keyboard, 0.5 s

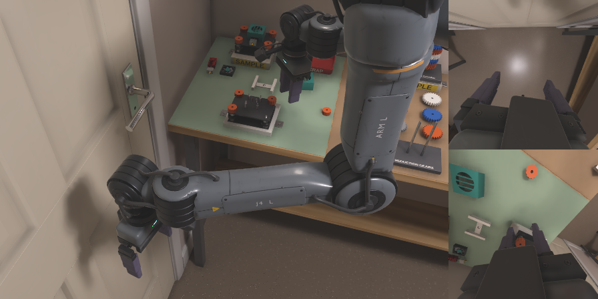R 173 774 946, 0 100 0, 38 0 -92, 37. L -146 782 475, 0 100 0, 47 0 88, 94. Base. Camera 852, 0 72 69, 100 0 0

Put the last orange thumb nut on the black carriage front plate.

R> d61 f11 w2 q55
